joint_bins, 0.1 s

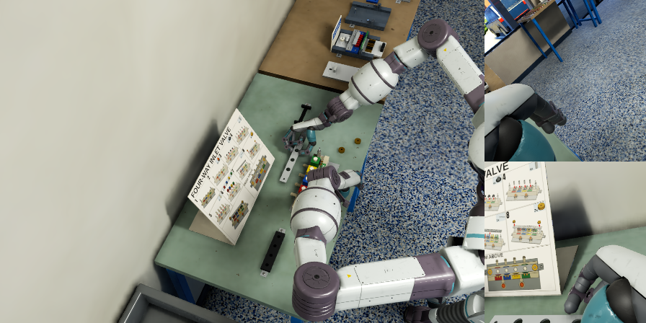R joints 118 54 -137 96 74 10 75, 754 -219 29, 3 75 -66, 100 -1 3, 11, tips 24 35 134, 26 77 136, 9 56 79. L joints 119 38 -111 119 117 -44 -48, 492 -30 132, 0 -1 -100, 38 92 0, 119, tips 22 14 152, 34 -130 154, 9 -130 155. Torso joints 502. Base. Camera 335 974 1772, 28 -50 -82, -91 -40 -7

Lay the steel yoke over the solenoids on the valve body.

128 128 128 128 126 129 132 0 128 128 128 128 128 128 128 128 128 128 128 128 128 128 128 127 255 128 128 128 128 128 128 128 128 128 128 128 128 128
